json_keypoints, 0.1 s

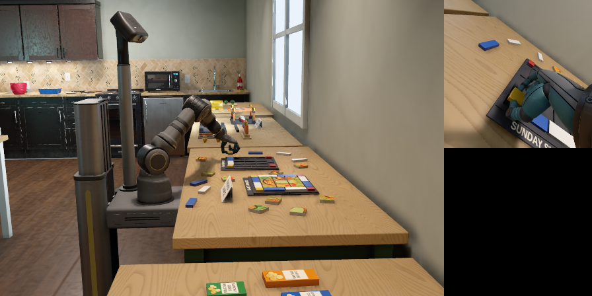R 378 459 32, 1 24 -97, 100 -5 0, 12, tips 14 22 91, 14 56 92, 6 37 53. Base. Camera 256 -1680 476, 4 98 -19, 100 -4 -1
{"arm": {"points": [377.0, 430.7, 148.5, 362.1, 460.1, 32.0, 394.2, 458.6, 32.0], "thumb": [14.2, 21.9, 90.5], "index": [14.3, 56.3, 91.7], "middle": [5.5, 37.0, 53.0]}, "base": [0.0, 0.0, 0.000]}

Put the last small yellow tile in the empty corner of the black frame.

{"arm": {"points": [376.2, 431.4, 142.9, 367.4, 460.8, 26.5, 387.4, 459.9, 26.5], "thumb": [15.0, 26.4, 88.7], "index": [14.7, 51.6, 90.0], "middle": [5.5, 37.0, 53.7]}}
